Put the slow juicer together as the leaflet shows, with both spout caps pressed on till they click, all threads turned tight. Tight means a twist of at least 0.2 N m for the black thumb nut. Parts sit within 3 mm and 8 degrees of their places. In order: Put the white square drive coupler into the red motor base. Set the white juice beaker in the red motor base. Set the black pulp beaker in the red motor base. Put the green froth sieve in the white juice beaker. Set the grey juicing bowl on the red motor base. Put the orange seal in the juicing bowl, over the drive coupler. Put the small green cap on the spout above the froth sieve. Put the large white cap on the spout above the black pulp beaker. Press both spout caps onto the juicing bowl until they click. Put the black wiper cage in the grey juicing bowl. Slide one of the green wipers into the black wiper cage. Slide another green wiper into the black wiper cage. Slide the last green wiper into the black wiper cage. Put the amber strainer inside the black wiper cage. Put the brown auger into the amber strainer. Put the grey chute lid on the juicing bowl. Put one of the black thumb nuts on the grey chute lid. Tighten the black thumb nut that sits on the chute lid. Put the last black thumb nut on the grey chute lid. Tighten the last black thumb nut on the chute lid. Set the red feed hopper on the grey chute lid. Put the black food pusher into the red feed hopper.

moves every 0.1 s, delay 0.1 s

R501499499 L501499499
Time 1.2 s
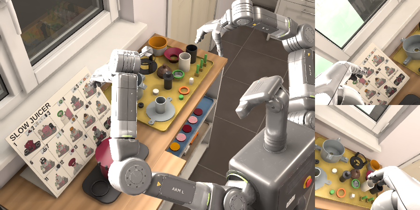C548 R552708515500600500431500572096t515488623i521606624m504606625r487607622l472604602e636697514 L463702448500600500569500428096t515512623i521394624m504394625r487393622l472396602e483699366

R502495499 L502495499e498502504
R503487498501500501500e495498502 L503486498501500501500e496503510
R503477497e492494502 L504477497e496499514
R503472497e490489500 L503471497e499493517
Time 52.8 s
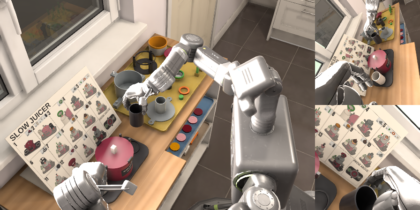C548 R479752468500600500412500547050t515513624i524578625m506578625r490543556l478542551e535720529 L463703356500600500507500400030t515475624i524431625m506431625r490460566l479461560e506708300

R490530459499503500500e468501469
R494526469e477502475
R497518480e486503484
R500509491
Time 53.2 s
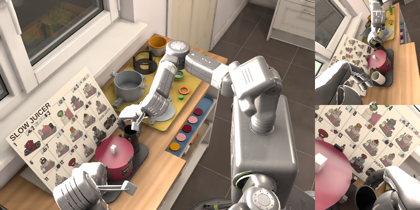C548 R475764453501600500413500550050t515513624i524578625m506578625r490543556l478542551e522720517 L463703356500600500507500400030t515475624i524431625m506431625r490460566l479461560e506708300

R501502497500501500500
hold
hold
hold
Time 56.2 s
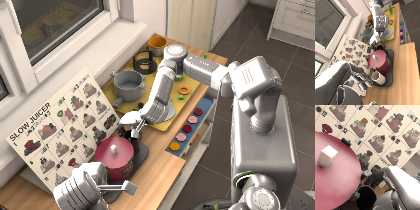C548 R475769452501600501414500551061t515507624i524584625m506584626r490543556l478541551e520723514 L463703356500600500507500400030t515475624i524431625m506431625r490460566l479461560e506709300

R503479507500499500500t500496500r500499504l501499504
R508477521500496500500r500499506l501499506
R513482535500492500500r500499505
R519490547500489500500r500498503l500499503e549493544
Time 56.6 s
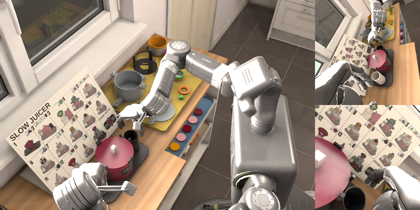C548 R477762457501600501412500548074t515502624i524591625m506591626r490541563l479539557e523720518 L463703356500600501507501400030t515475624i524431625m506431625r490460566l479461560e506709300

R521495551500486500500r500500502e561495546
R522497553500485500500r500500501l500500501e570498543
R523497553499485500500e577499537
R523497553499486500500
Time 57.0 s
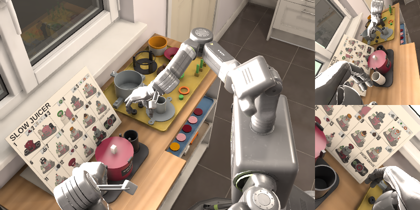C548 R485760478501600501404500530074t514502624i524591625m506591626r490540566l478539559e546718536 L464703357500600501507500400030t515475624i524431625m506431625r490460566l479461560e506709300

R522496553500486500500
R522497553500485500500
R522497553500485500500
R522497553500485500500
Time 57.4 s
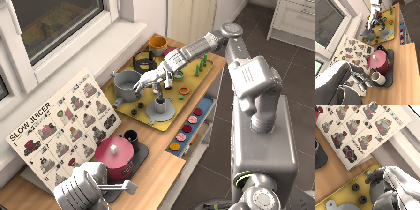C548 R494759499500600501400500510074t514502624i524591625m506591626r490540566l478539559e578718544 L464703357500600500507500400030t515475624i524431625m506431625r490460566l479461560e505709300

R522497553500485500500
R522497552500485500500
R522497552500485500500
R522497552500485500500e528501493
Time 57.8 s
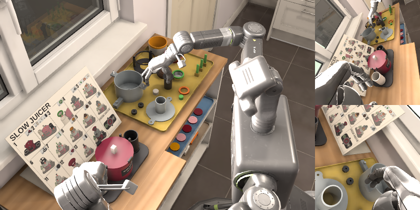C548 R503758521500600500401500489074t515502624i524591625m506591626r490540566l478539559e600716543 L464703357500600500507500400030t515475624i524431625m506431625r490460566l479461560e505709300

R522497552500485500500e518505495
R521497552501485500500
R521497551501484500500
R520500546500483500500
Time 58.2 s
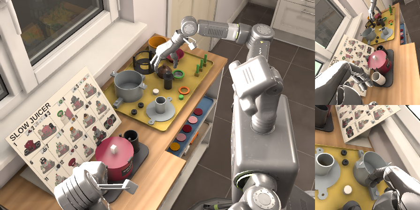C548 R511757542500600500405500469074t514502624i524591625m506591626r490540566l478539559e609717540 L464703357500600500507500400030t515475624i524431625m506431625r490460566l479461560e506708300

R519502540500482500500
R520510534501484500500
R522519527501487499500
R521530515500491499500
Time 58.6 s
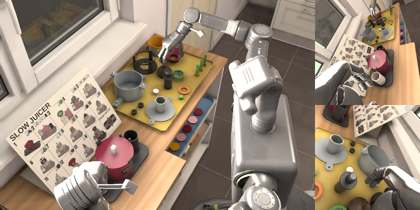C548 R520760558499600500415499448074t514502624i524591625m506591626r490540566l478539559e608717541 L464703357500600500507500400030t515475624i524431625m506431625r490460566l479461560e506709300

R519536504500493499500
R515532496501495500500
R509522493501497500500
R504510494
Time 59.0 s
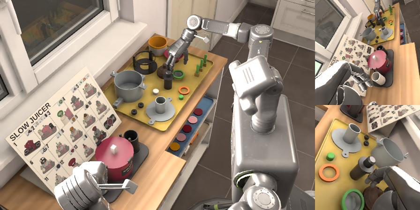C548 R527773560500600500420500440074t515502624i524591625m506591626r490540566l478539559e610717540 L464703357500600500507500400030t515475624i524431625m506431625r490460566l479461560e506709300

R501503497500499500500
R500499499
hold
hold
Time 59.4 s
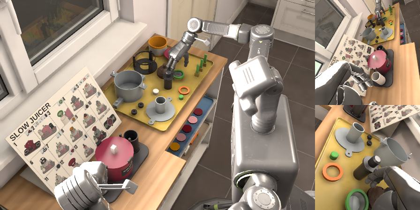C548 R527775559500600500420500439074t514502624i524591625m506591626r490540566l478539559e611717540 L464703357500600500507500400030t515475624i524431625m506431625r490460566l479461560e506708300

hold
hold
R499498498
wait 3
R501508498
